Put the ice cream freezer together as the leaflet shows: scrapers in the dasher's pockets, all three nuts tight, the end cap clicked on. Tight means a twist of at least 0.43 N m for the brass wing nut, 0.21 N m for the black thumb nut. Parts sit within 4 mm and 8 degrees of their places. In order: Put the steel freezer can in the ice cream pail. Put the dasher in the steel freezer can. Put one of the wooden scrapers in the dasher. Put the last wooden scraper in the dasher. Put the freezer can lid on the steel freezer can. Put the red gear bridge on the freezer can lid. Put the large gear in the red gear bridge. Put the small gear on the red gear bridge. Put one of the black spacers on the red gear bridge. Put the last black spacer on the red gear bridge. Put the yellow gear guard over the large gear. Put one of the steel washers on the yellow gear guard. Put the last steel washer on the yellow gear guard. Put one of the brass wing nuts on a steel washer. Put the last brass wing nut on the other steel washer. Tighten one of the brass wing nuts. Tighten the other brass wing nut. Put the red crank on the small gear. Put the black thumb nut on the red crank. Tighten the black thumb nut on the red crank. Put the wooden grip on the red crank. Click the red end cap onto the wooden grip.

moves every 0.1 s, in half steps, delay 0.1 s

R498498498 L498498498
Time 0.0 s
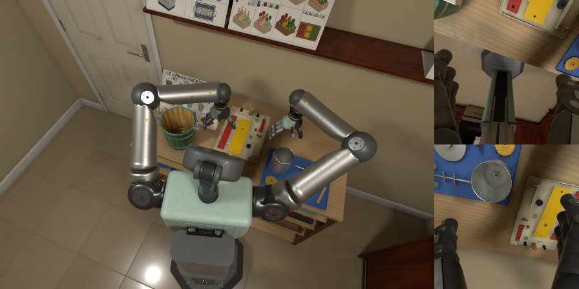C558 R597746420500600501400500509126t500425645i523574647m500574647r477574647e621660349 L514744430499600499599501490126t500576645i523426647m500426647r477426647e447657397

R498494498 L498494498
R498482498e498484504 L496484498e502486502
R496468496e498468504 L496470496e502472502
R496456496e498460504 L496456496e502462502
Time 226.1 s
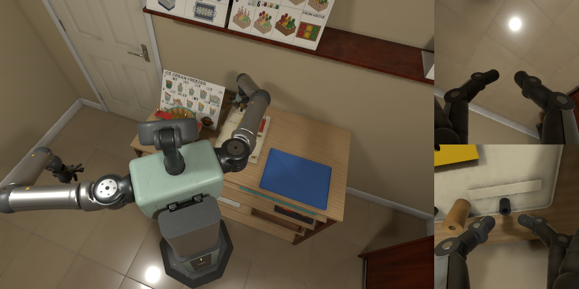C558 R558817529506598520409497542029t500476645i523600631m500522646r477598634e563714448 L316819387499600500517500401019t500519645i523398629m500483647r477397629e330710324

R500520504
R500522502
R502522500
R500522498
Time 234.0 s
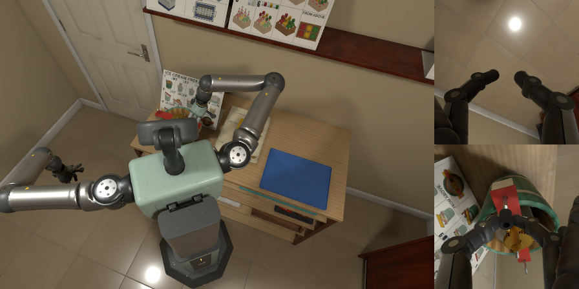C558 R485765459481598509448498414012t500483645i523587641m500513646r477578645e570681440 L316819387499600500517500401019t500519645i523398629m500483647r477397629e330709324

hold
R504496498
R504494500
R504496500500500498500
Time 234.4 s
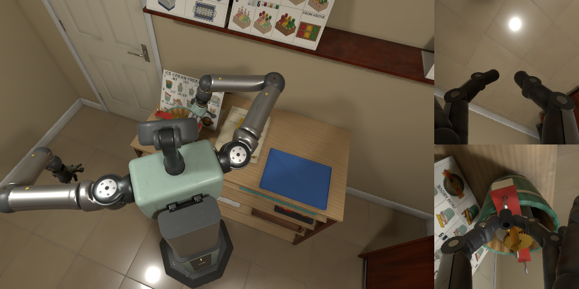C558 R485764459481598509448498414012t500483645i523587641m500513646r477578645e570681439 L316819387499600500517500401019t500519645i523398629m500483647r477397629e330709324

R504500498
R502504498
R502506498
R504506498
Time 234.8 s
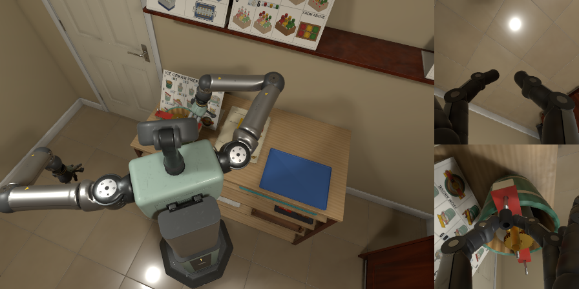C558 R485765459482598509448498414012t500484645i523587641m500513646r477578645e569681440 L316819387499600500517500401019t500519645i523398629m500483647r477397629e330709324

R504498498
hold
hold
hold
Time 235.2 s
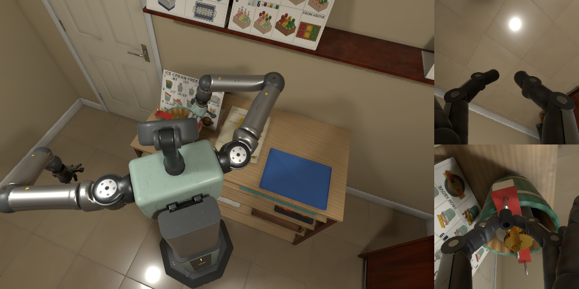C558 R485765459482598509448498414012t500483645i523587641m500513646r477578645e570681440 L316819387499600500517500401019t500519645i523398629m500483647r477397629e330709324

hold
hold
hold
R502496500
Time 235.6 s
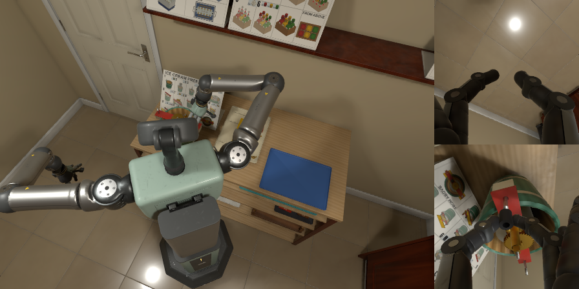C558 R485765459482598509448498414012t500483645i523587641m500513646r477578645e570681440 L316819387499600500517500401019t500519645i523398629m500483647r477397629e330709324

R502494500
hold
R502502498
R502504498
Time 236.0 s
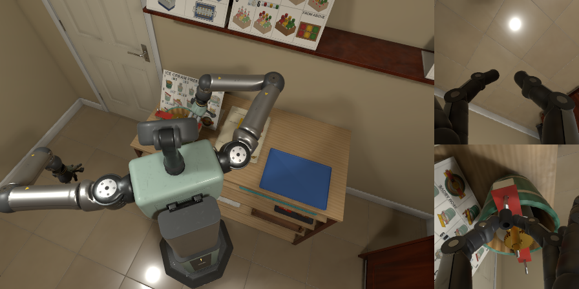C558 R485764459482598509448498414012t500483645i523587641m500513646r477578645e569681440 L316819387499600500517500401019t500519645i523398629m500483647r477397629e330709324

R504506498
R504506500
R502498498
hold
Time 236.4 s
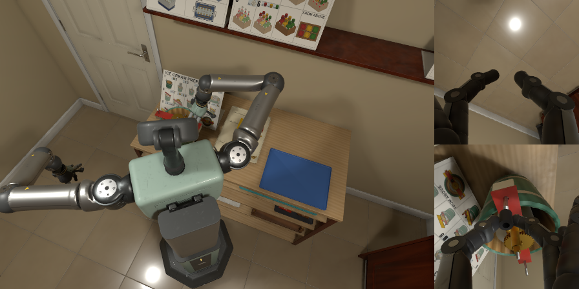C558 R485765459482598509448498414012t500484645i523587641m500513646r477578645e569681440 L316819387499600500517500401019t500519645i523398629m500483647r477397629e330709324

R502500500
hold
hold
hold
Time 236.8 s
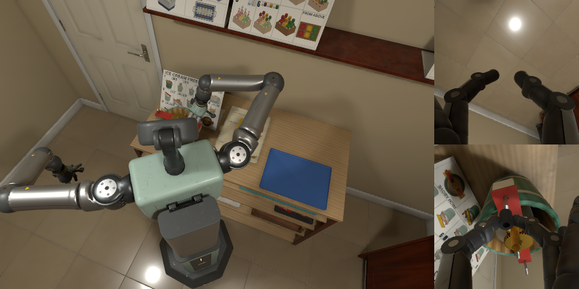C558 R485765459482598509448498414012t500484645i523587641m500513646r477578645e569681440 L316819387500600500517500401019t500519645i523398629m500483647r477397629e330709324

hold
R504496498
R506494498
hold
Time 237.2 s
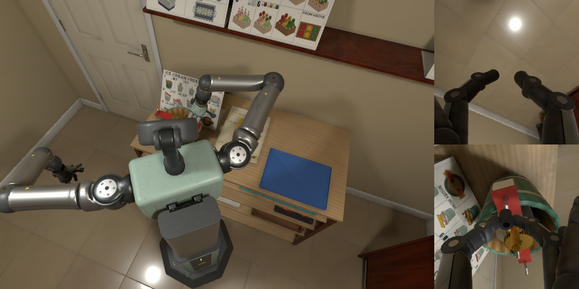C558 R485764459482598509448498414012t500483645i523587641m500513646r477578645e570681440 L316819387499600500517500401019t500519645i523398629m500483647r477397629e330709324

R504500498
R502504498
R502506498
R504506500
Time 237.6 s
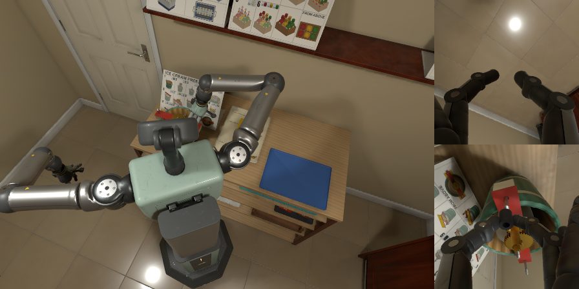C558 R485765459482598509448498414012t500484645i523587641m500513646r477578645e570681440 L316819387499600500517500401019t500519645i523398629m500483647r477397629e330709324

R502498498
R502498498
hold
hold
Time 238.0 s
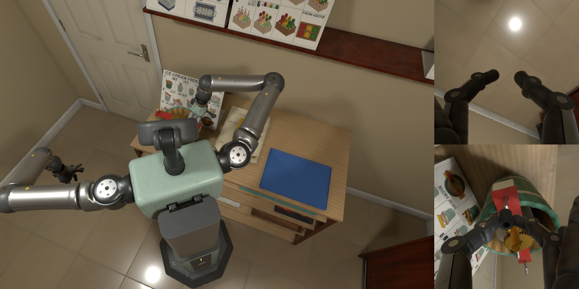C558 R485765459482598509448498414012t500484645i523587641m500513646r477578645e570681440 L316819387499600500517500401019t500519645i523398629m500483647r477397629e330709324

hold
hold
R504498500
R504496498
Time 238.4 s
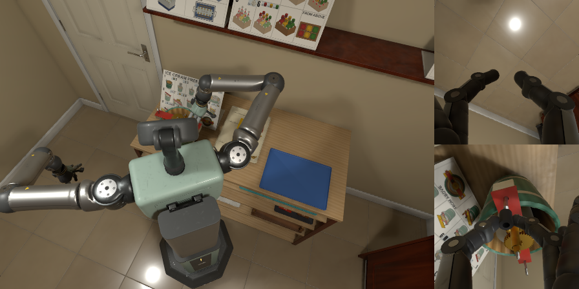C558 R485765459482598509448498414012t500484645i523587641m500513646r477578645e570681440 L316819387499600500517500401019t500519645i523398629m500483647r477397629e330709324

R504494496
R502496496
R502500496
R502504498
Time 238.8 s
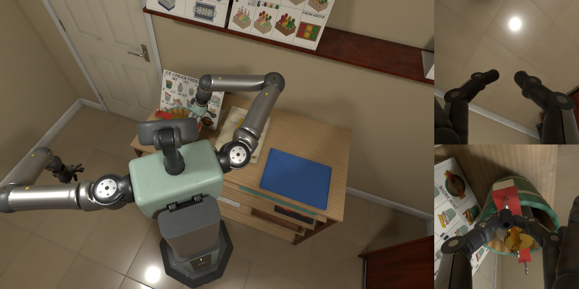C558 R485764459482598509448498414012t500484645i523587641m500513646r477578645e570681440 L316819387499600500517500401019t500519645i523398629m500483647r477397629e330709324

R502506498
R502506498
R504498498
hold
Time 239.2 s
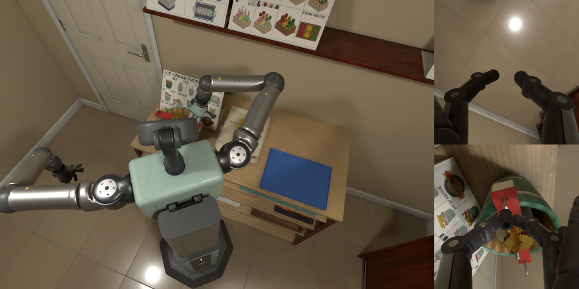C558 R485765459482598509448498414012t500484645i523587641m500513646r477578645e570682440 L316819387499600500517500401019t500519645i523398629m500483647r477397629e330709324

hold
hold
hold
hold
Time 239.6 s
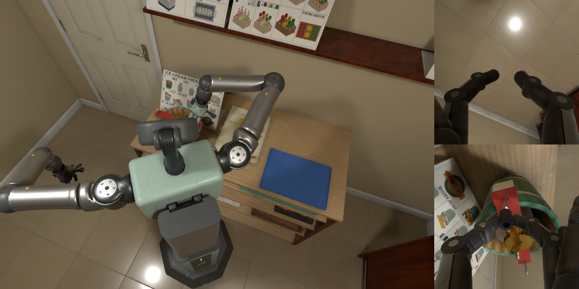C558 R485765459482598509448498414012t500484645i523587641m500513646r477578645e570682440 L316819387499600500517500401019t500519645i523398629m500483647r477397629e330709324

hold
R502496498
R500494498
hold
R502500498
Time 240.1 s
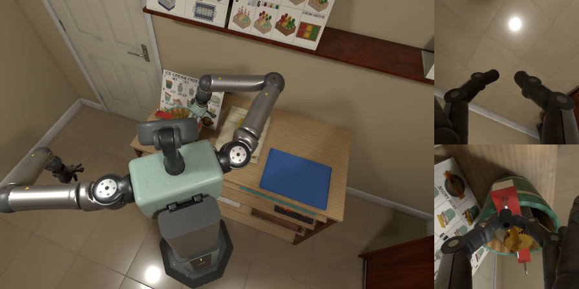C558 R485764458482598509448498414012t500484645i523587641m500513646r477578645e570681440 L316819387499600500517500401019t500519645i523398629m500483647r477397629e330709324

R502504498
R502506498
R504506500
R504498498
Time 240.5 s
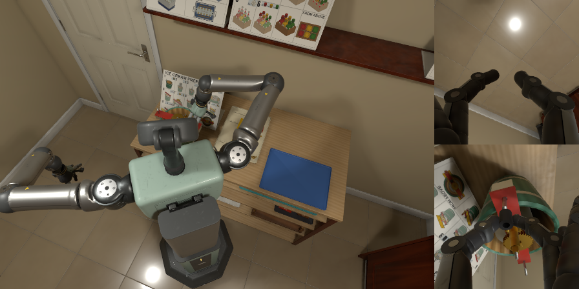C558 R485765458482598509448498414012t500484645i523587641m500513646r477578645e569682440 L316819387499600500517500401019t500519645i523398629m500483647r477397629e330709324

hold
R502500500
hold
hold
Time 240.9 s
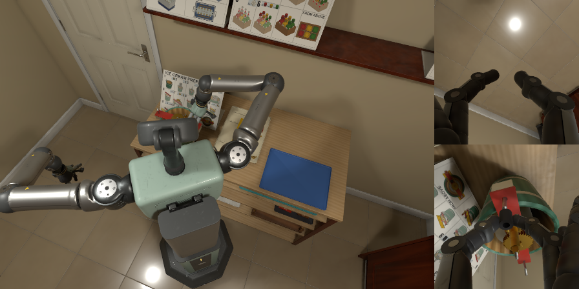C558 R485765459482598509448498414012t500484645i523587641m500513646r477578645e569682440 L316819387499600500517500401019t500519645i523398629m500483647r477397629e330709324

hold
R504496498
R502490500
R498480502498500500500
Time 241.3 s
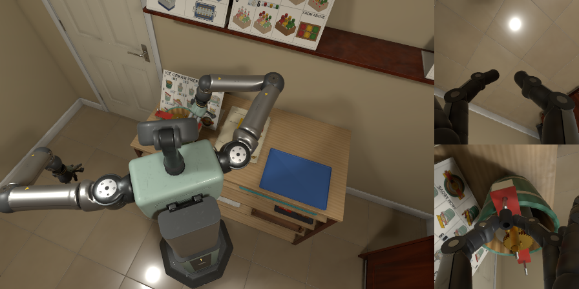C558 R485764458482598509448498414012t500484645i523587641m500513646r477578645e570681440 L316819387499600500517500401019t500519645i523398629m500483647r477397629e330709324

R494474504e488478498
R492478506498500500500e484472498
R494486504e484476498
R498494502e490490500
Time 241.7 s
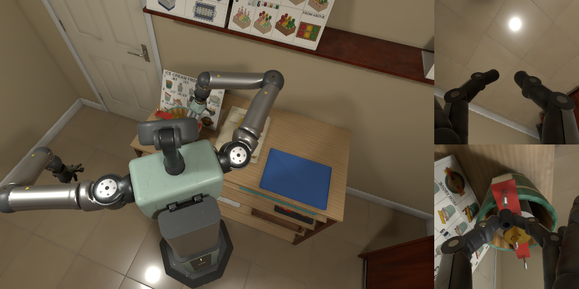C558 R483760460482598507448497414012t500484645i523587641m500513646r477578645e567676439 L316819387499600500517500401019t500519645i523398629m500483647r477397629e330709324

hold
hold
hold
hold
hold
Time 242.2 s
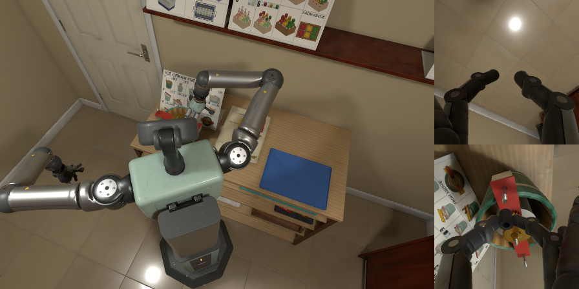C558 R483760460482598507448497414012t500484645i523587641m500513646r477578645e567676439 L316819387500600500517500401019t500519645i523398629m500483647r477397629e330709324

R504500498
hold
hold
R504498498
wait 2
R504500498
R508504496
R510508494
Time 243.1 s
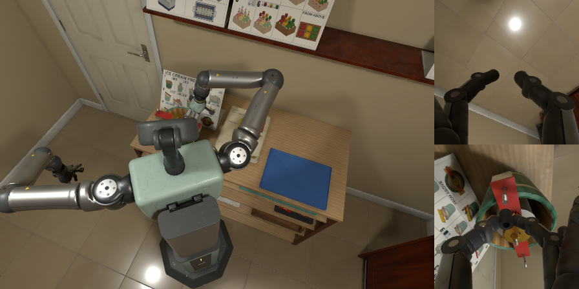C558 R483760460482598507448497414012t500484645i523587641m500513646r477578645e568677439 L316819387500600500517500401019t500519645i523398629m500483647r477397629e330709324

R510508494
R508508496
R508508496
R506508496
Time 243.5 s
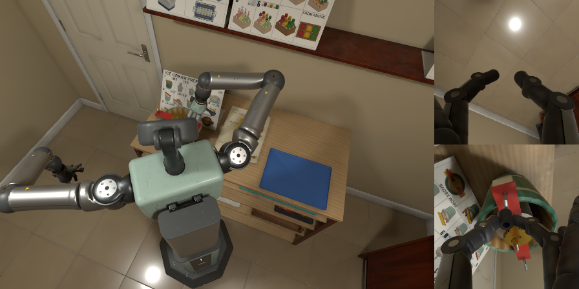C558 R485762459482598507448497414012t500484645i523587641m500513646r477578645e569678439 L316819387499600500517500401019t500519645i523398629m500483647r477397629e330709324

R504510498
R502510500
R502510500
R504510498
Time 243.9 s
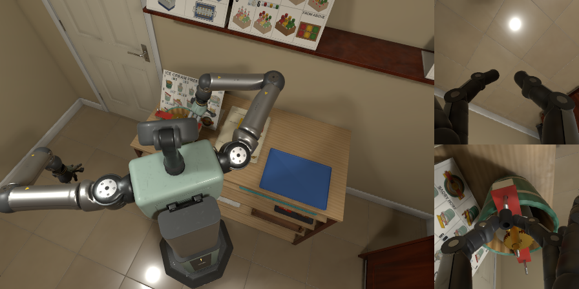C558 R485764459482598507448497414012t500484645i523587641m500513646r477578645e569679439 L316819387499600500517500401019t500519645i523398629m500483647r477397629e330709324

R504510498
R502498498
Rt500509496m500488496
hold
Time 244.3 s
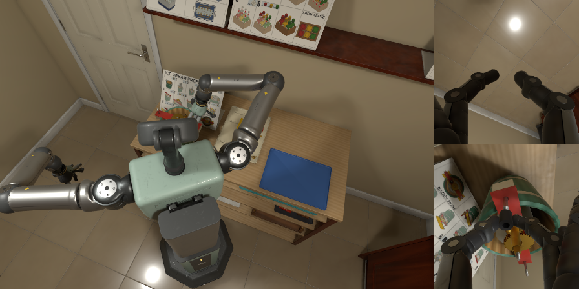C558 R485765459482598507448497414012t500484645i523587641m500513646r477578645e569679440 L316819387499600500517500401019t500519645i523398629m500483647r477397629e330709324

hold
hold
hold
R504498498
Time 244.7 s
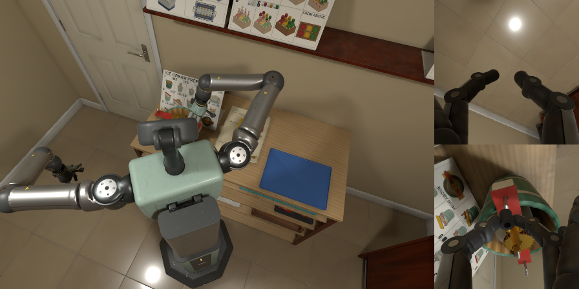C558 R485765459482598507448497414012t500484644i523587641m500514647r477578645e569679440 L316819387499600500517500401019t500519645i523398629m500483647r477397629e330709324

R504496496
R504494496
hold
R502502498
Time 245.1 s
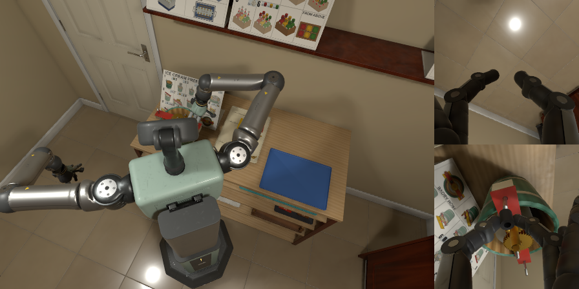C558 R485764459482598507448497414012t500484644i523587641m500514647r477578645e569679439 L316819387499600500517500401019t500519645i523398629m500483647r477397629e330709324

R502506498
R502506498
R504506500t500507497m500486494
R504498498
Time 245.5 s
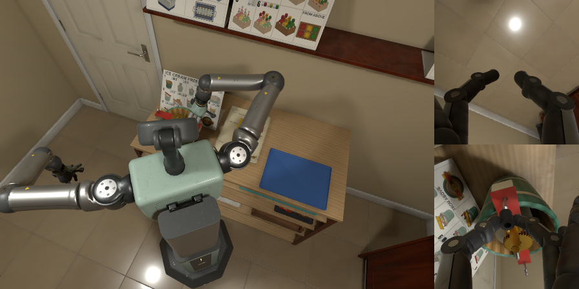C558 R485765459482598507448497414011t500485644i523587641m500514647r477578645e569680440 L316819387499600500517500401019t500519645i523398629m500483647r477397629e330709324

hold
R502500500
hold
hold
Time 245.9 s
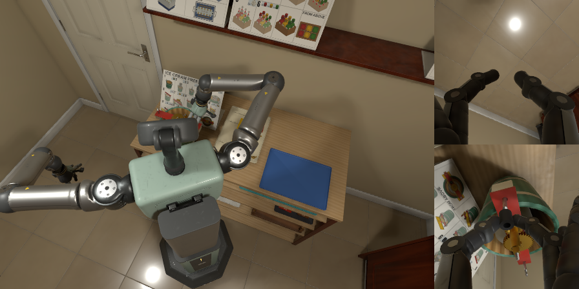C558 R485765459482598507448497414012t500484644i523587641m500513647r477578645e569680439 L316819387499600500517500401019t500519645i523398629m500483647r477397629e330709324

hold
R502498498
R502494500
hold
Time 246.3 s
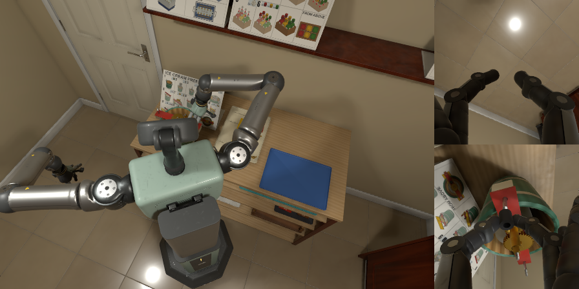C558 R485765459482598507448497414012t500484644i523587641m500513647r477578645e569679439 L316819387499600500517500401019t500519645i523398629m500483647r477397629e330709324

R502498498
R502502498
R502504498
R502506498
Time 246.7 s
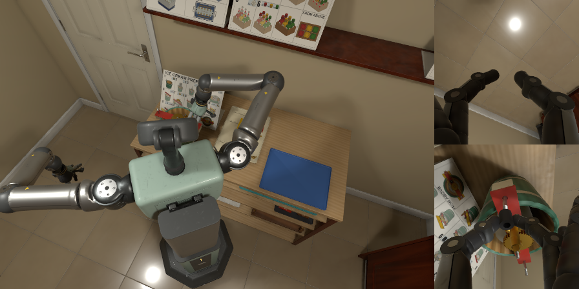C558 R485765459482598507448497414012t500484644i523587641m500513647r477578645e569680440 L316819387499600500517500401019t500519645i523398629m500483647r477397629e330709324

R502508498
R504498498
hold
hold
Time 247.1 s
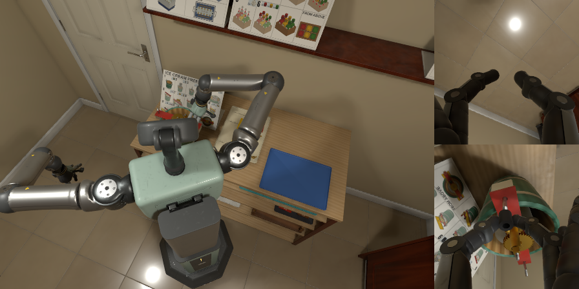C558 R485765459482598507448497414012t500483644i523587641m500513646r477578645e569680440 L316819387499600500517500401019t500519645i523398629m500483647r477397629e330709324

hold
hold
hold
R502498498
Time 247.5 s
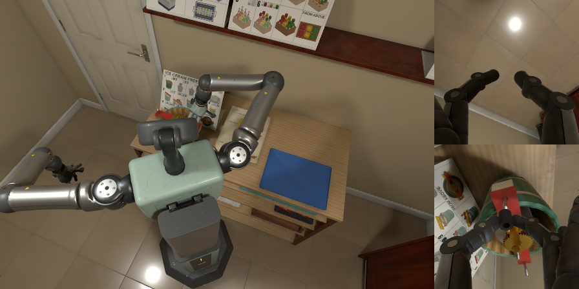C558 R485765459482598507448497414012t500483644i523587641m500513646r477578645e569680440 L316819387499600500517500401019t500519645i523398629m500483647r477397629e330709324

R500496498
R500494498
R502496498
R502502498
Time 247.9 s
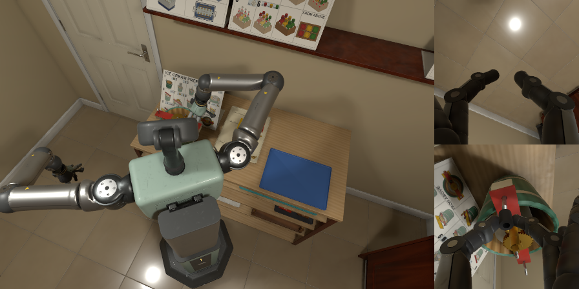C558 R485764459482598507448497414012t500483644i523587641m500513646r477578645e569679440 L316819387499600500517500401019t500519645i523398629m500483647r477397629e330709324

R504504498
R504506498
R504506498
R502498498
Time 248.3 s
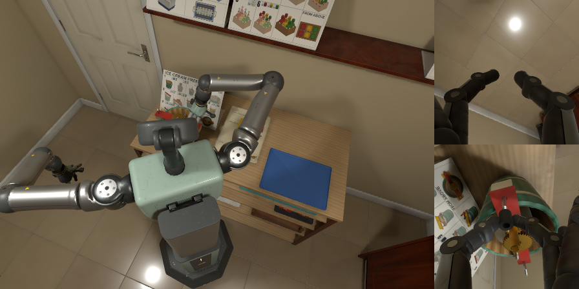C558 R485765459482598507448497414011t500483644i523587641m500513646r477578645e569680440 L316819387499600500517500401019t500519645i523398629m500483647r477397629e330709324

hold
R502500500
hold
hold
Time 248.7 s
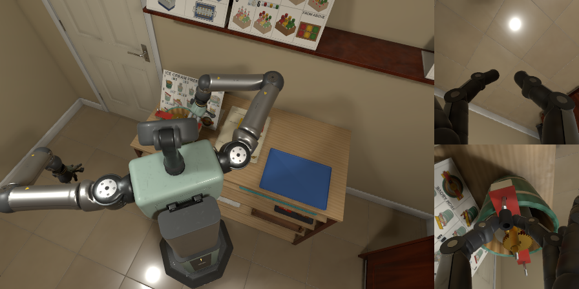C558 R485765459482598507448497414012t500483644i523587641m500513646r477578645e569680440 L316819387500600500517500401019t500519645i523398629m500483647r477397629e330709324

hold
hold
R504496498
R504494498
